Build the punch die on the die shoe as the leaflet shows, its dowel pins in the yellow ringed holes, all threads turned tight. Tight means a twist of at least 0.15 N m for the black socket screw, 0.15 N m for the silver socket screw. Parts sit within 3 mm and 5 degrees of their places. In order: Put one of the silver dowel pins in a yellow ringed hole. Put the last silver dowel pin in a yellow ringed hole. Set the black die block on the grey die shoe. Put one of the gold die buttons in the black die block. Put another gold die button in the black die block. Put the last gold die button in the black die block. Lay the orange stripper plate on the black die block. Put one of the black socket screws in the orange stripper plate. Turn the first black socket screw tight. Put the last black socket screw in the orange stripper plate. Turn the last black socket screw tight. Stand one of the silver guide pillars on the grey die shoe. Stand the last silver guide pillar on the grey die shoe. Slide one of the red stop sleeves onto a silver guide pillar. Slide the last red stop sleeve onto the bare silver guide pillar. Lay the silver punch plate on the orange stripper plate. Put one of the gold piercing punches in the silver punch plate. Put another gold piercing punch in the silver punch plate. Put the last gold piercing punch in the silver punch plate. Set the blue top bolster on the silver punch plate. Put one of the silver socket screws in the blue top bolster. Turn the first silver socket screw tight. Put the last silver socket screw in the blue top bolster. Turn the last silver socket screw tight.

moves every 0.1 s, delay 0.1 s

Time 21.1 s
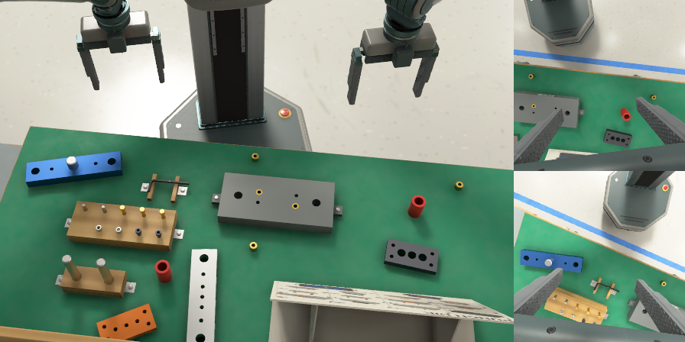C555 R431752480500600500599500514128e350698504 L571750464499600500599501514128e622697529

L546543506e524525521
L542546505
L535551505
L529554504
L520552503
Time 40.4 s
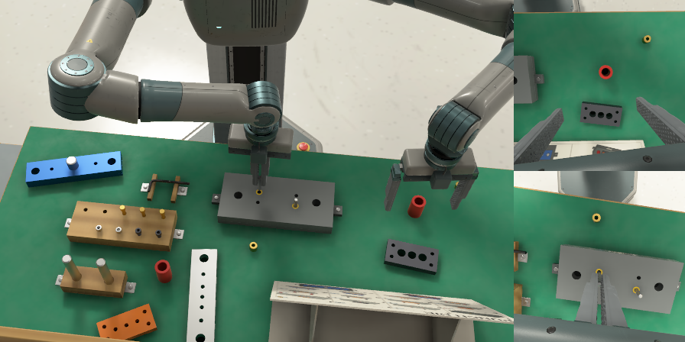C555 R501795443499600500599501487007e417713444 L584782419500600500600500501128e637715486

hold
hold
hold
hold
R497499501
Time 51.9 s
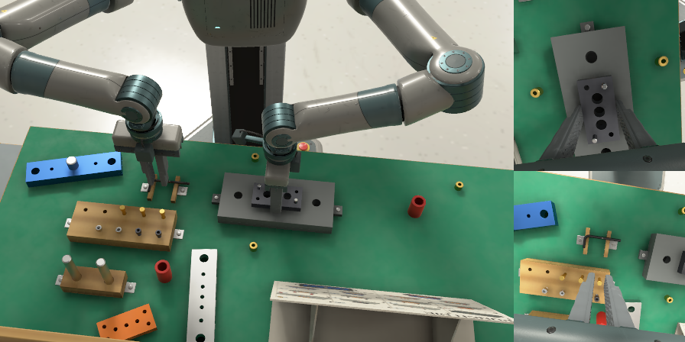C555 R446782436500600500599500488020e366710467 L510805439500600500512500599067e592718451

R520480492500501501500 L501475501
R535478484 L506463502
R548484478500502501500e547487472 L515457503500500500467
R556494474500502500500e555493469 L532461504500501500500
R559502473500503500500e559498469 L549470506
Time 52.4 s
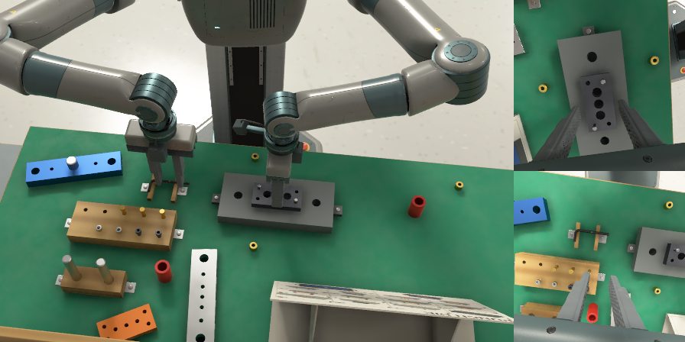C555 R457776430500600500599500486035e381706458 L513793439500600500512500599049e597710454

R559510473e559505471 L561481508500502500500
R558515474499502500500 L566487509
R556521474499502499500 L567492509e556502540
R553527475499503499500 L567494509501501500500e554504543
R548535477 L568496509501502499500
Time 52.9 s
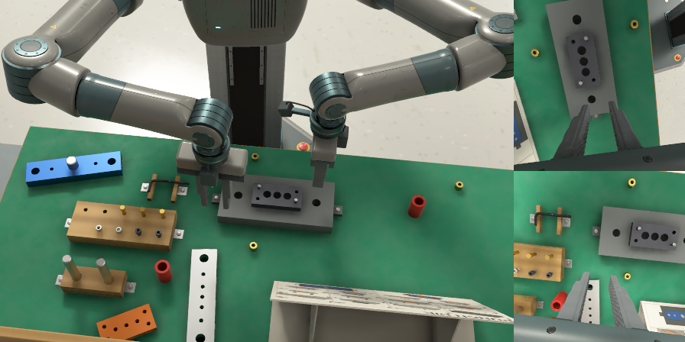C555 R482781418499600501598501483035e405709447 L539786441499600500514500599034e621709470

R542541480499502499500 L568497509
R530542486499502499500 L567500509500502499500
R517538492 L567501509
R506525497 L566502509e537512550
L566503509500501499500
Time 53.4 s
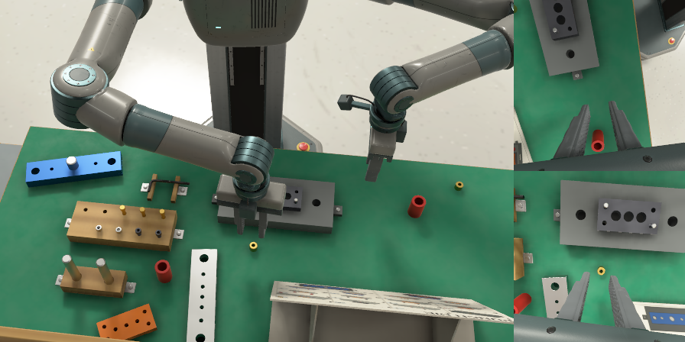C555 R496798411500600501598501480035e418719443 L568786444499600500517500599034e641715492

L566505509
L567507509500502499500
L567509509
L566511508500502499500
L564516508
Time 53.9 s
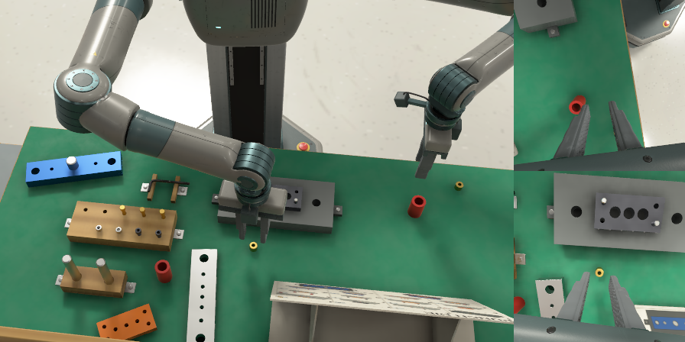C555 R497800411500600500598500480035e418720443 L596789448499600500519500598034e653722514

R499499501 L561520508500501499500
L549524507500501499500
L534524505
L518518503500501499500
hold
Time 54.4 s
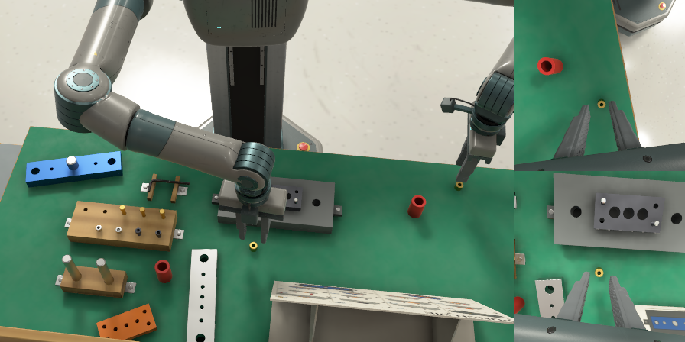C555 R497800411500600500598500480035e418720443 L618798450499600500521500598034e657727525

hold
hold
R499499501
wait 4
L498499500
hold
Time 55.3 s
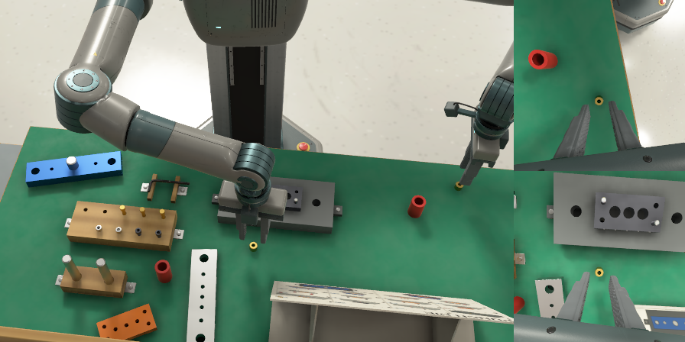C555 R497800411500600500598500480035e418720443 L619800450500600500521500598034e657727526

hold
L499498501
Le499496498
hold
R499508501
R499523501500501500500 L499499501
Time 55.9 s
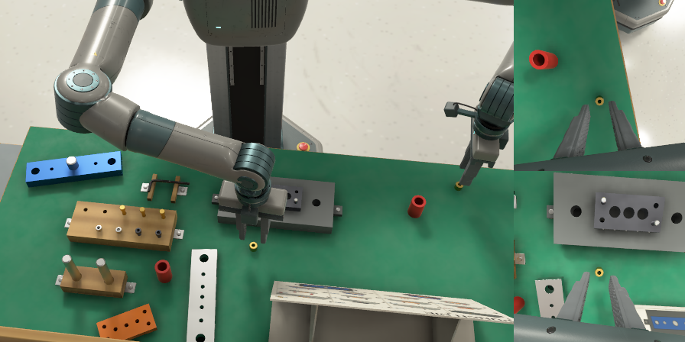C555 R497800411500600500598500480035e418720443 L619800450500600500521500598034e657727525

R499533501
R499530501
R499520501499500500500
hold
hold
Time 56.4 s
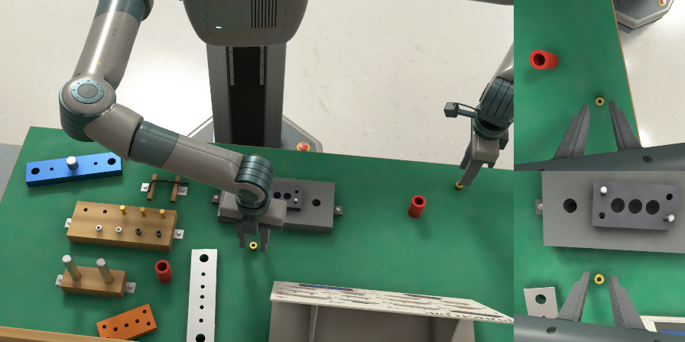C555 R497811411500600500598500479035e419727442 L619800450500600500521500598034e657727525

hold
R499499501500500500466
hold
hold
hold
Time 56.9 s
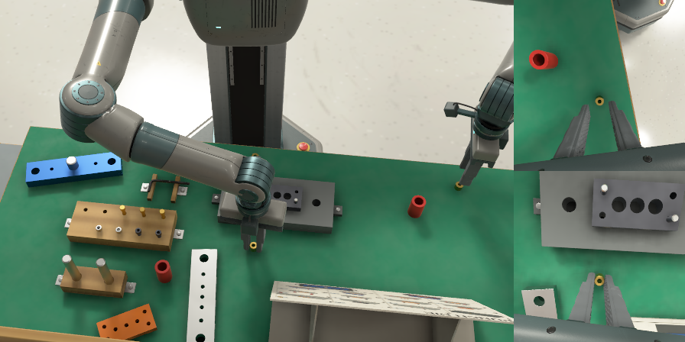C555 R497811411500600500598500479017e419727442 L619800450500600500521500598034e657727525

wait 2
R499489501
R500479502
R503465508500501500500e503478501
R506458516500502500500
R512457527500503500500
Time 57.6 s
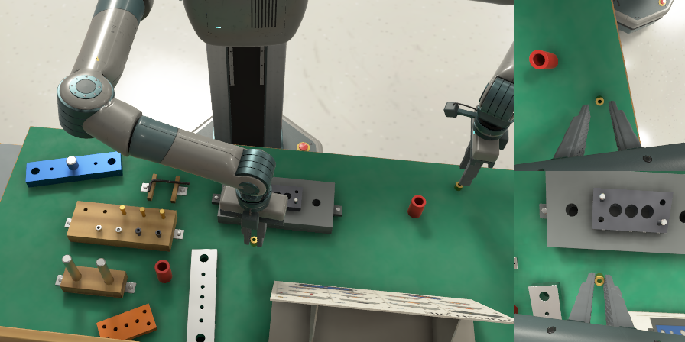C555 R498802413500600499598500478017e419720442 L619800450500600500521500598034e657726525

R516462536500504500500
R520470544501504500500
R522478547501504500500
R522491549501503500500
R521501546501503500500
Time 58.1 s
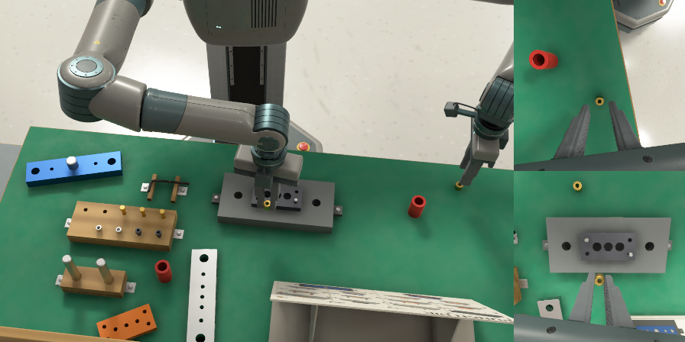C555 R506790430500600499596500473017e423712443 L619800450500600500521500598034e657726525

R515512534e516504498
R508517520e511508498
R503514508
R500507503
R499501501
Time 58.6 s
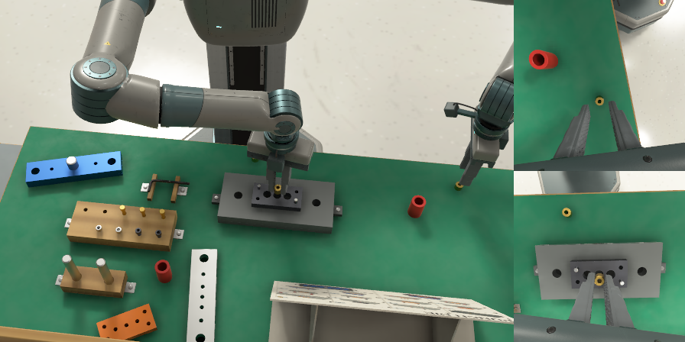C555 R511795438500600500596501471017e427714443 L619800450500600500521500598034e657726525

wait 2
R499500501
R498503501
R498505501
R498506501
R499506501
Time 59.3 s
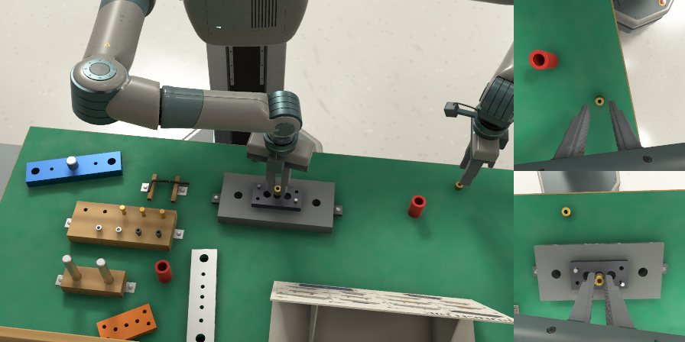C555 R510796438500600500596500471017e427715442 L619800450500600500521500598034e657726525

R499507501
R499507501
R499506501
R499506501
R499506501499501500500
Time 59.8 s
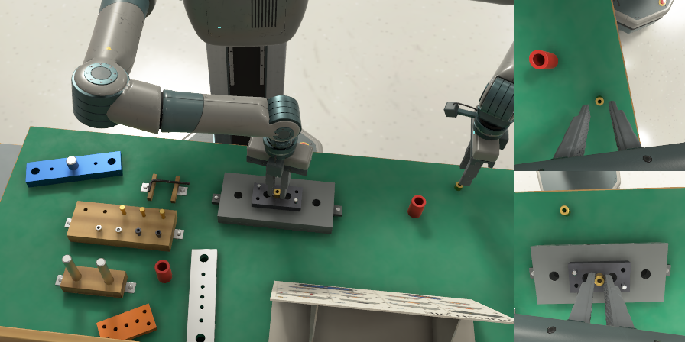C555 R510800438500600500596500471017e427717442 L619800450500600500521500598034e657726525

R499505501
hold
hold
hold
R499499501500500500510
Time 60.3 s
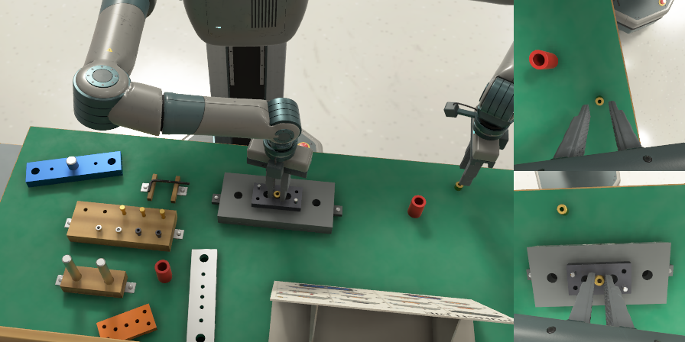C555 R510801438500600500595500470017e427717442 L619800450500600500521500598034e657726525

hold
hold
hold
R499498501
R499490501
R499480502500499499500
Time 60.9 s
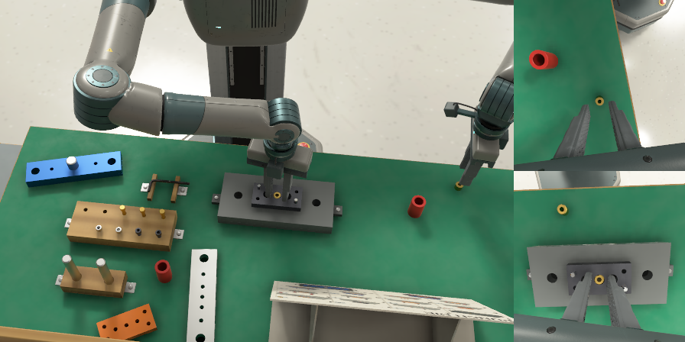C555 R510801438499600500595500470027e427717442 L619800450500600500521500598034e657726525

R496469509
R492465519500498499507
R487472533500498500500
R483482545500497500500e487484504
R480495552500497500500e489488504
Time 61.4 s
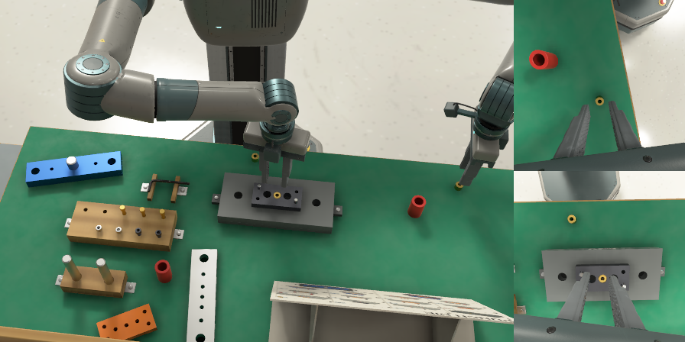C555 R507789447500600499596499473034e423709444 L619800450500600500521500598034e657726525

R479503555500496500500
R479513554501496501500
R480520550
R485525539501497500500
R490525527
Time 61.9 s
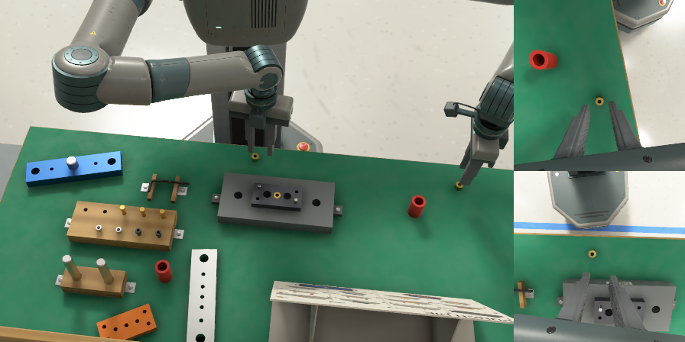C555 R500794467500600499597500477034e420710444 L619800450500600500521500598034e657727525

R494518515501498500500
hold
hold
hold
hold
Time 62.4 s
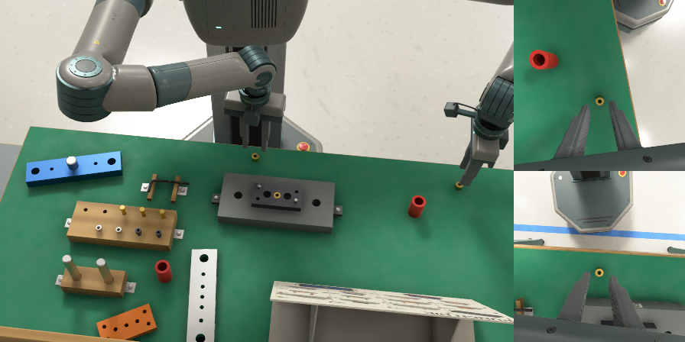C555 R498799472500600500598500479034e421713443 L619800450500600500521500598034e657727525

R499516501
R499531501
R499535501
R499526501
R499514501
hold
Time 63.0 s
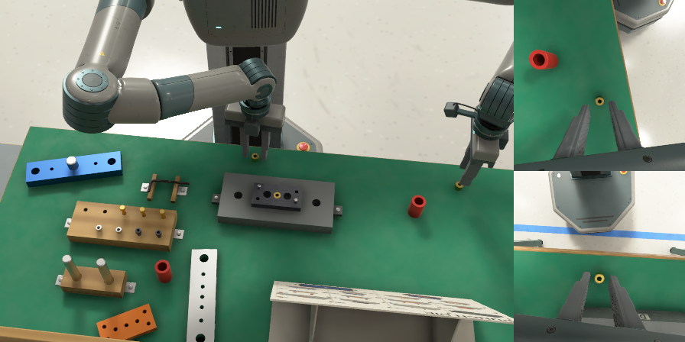C555 R498810472500600500598500479034e422721442 L619800450500600500521500598034e657727525

hold
R499499501500500500466
hold
hold
hold
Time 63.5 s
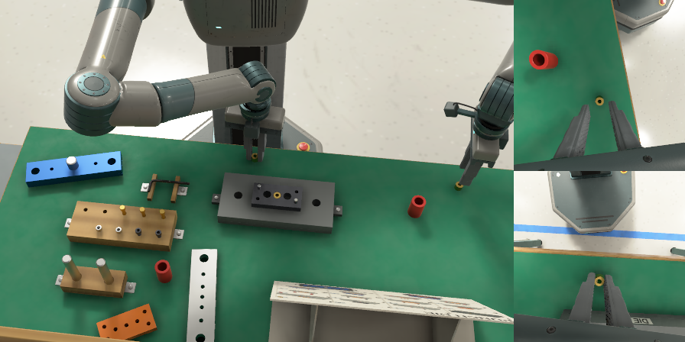C555 R498811472500600500598500479017e422722442 L619800450500600500521500598034e657727525

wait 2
R499488501e500490501
R500476499500497500500e498480502
R502462491500491499500e493472504
R504456481500484500500e492471505
R506457469500479500500e491475505
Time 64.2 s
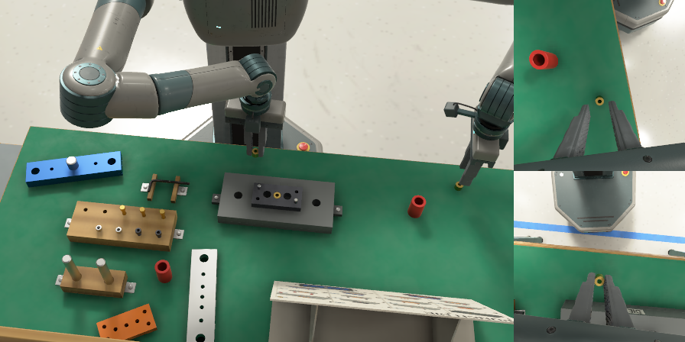C555 R499801469500600500599500488017e420714443 L619800450500600500521500598034e657726525

R508463459500476500500e493483504
R509472452500476500500e496492502
R510480448500476500500e500499500
R510491447499476500500e505506498
R510502450499477500500e508511497
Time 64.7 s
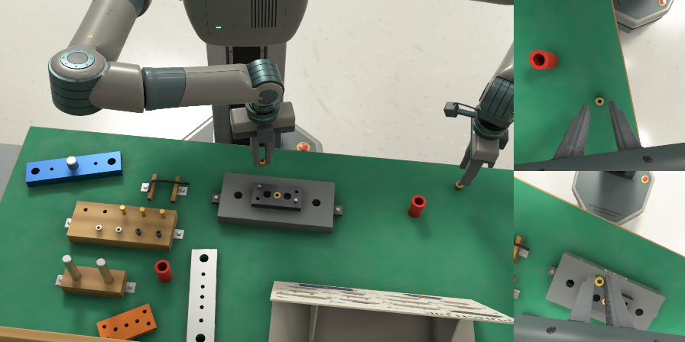C555 R503789449500600501598500522017e419710444 L619800450500600500521500598034e657726525

R507513463499482500500
R504520478499488500500
R501517492
R499509498
hold
